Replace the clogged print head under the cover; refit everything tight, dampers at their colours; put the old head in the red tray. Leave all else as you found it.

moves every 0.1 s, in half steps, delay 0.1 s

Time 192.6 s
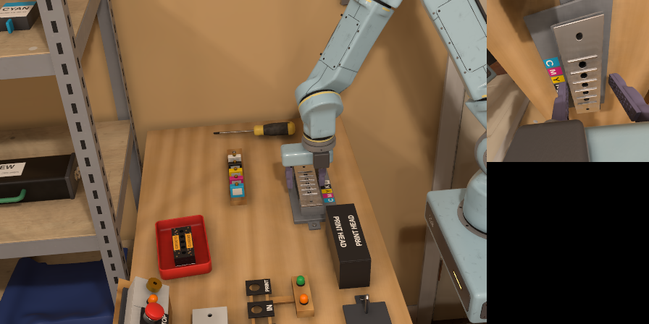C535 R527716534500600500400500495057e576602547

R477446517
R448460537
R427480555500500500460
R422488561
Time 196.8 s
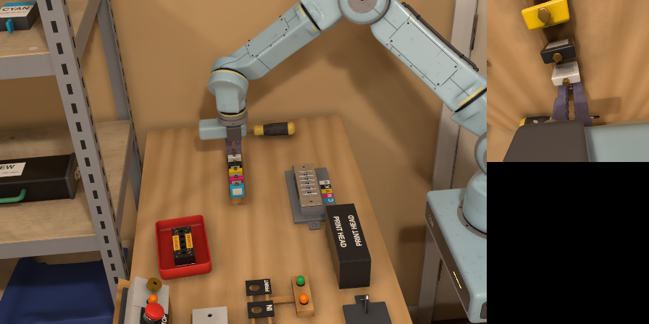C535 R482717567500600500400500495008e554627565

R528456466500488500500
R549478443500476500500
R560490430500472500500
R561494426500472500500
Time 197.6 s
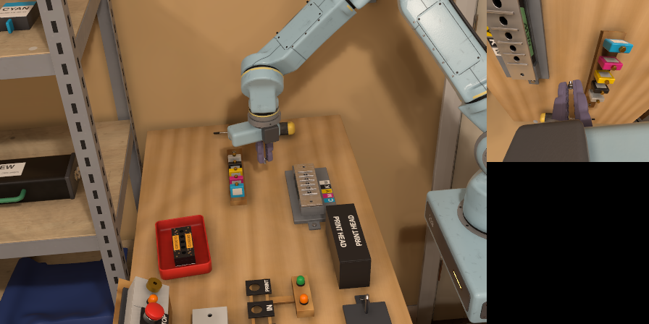C535 R503708542500600501407500462008e568609554

R561498426498472500500
R561498426500472500500e525476476
R558500430500472498500e519482479
R552506439500474498500
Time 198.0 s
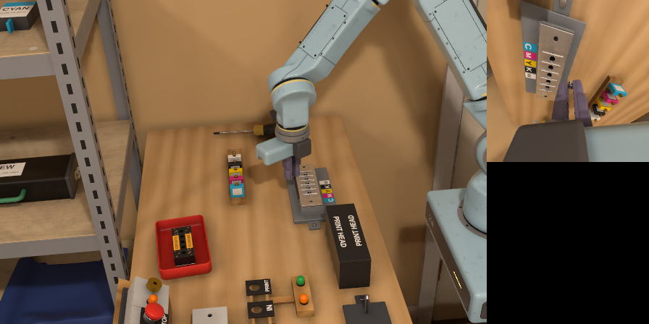C535 R518708524500600501419500441008e574604549

R532514462498486500500
R513518485
R502514498
R500506498
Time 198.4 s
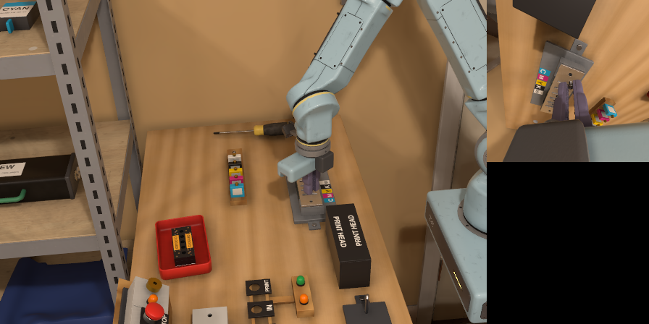C535 R522711519500600500423500436008e573603547

hold
hold
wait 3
R500506500
R500514498
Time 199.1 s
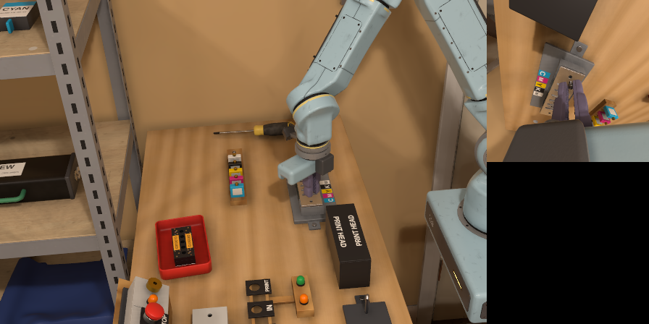C535 R522712519500600500423500436008e573604547

R500514498
R500512500
R500508500
R500506498
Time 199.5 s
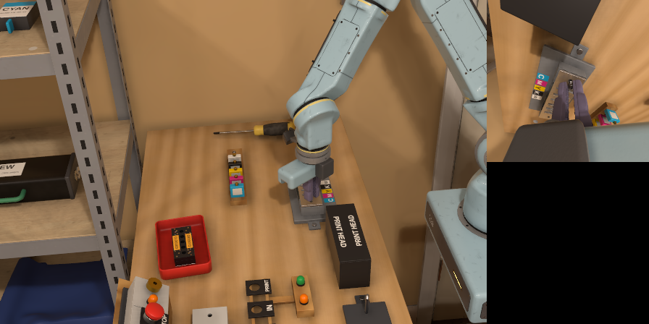C535 R522715518500600500423500436008e571605547

R502504498
R500504500
hold
hold
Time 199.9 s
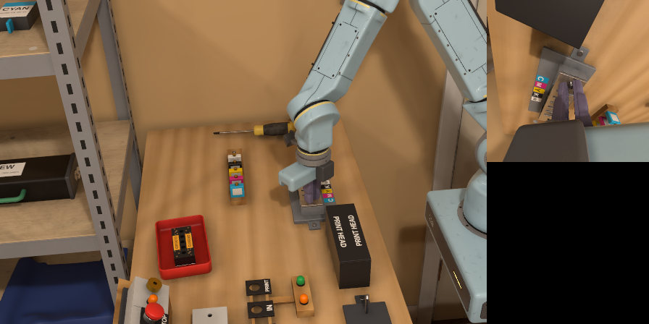C535 R522715518500600501423501436008e570605546

R502502504500502500500
hold
R502500500
hold
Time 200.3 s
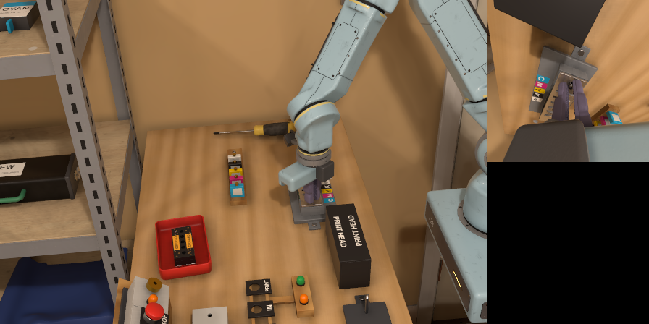C535 R523716519500600500422500437008e570605546

hold
R500502500500498498500
R500504500
R498504500498498500500
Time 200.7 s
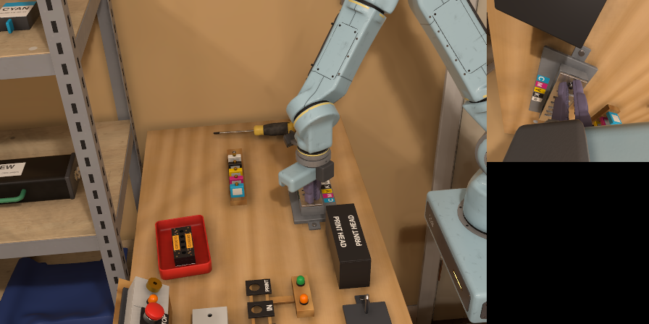C535 R523716518501600500423501436008e570605547

R500506500
hold
R500506500500508500500
R500506498500550500500
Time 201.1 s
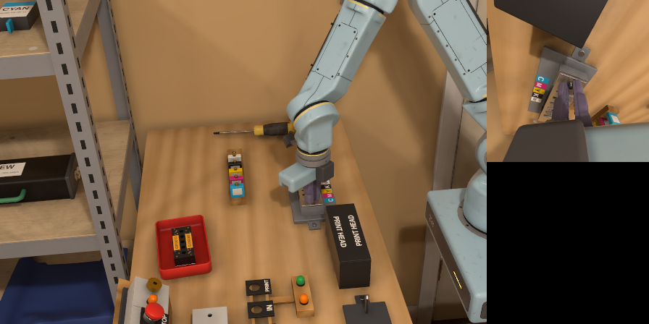C535 R523716518500600500422500437008e570605547

R500504496502592500500
R500504496502614498500
R498504496502620498500
R498502498502620500500
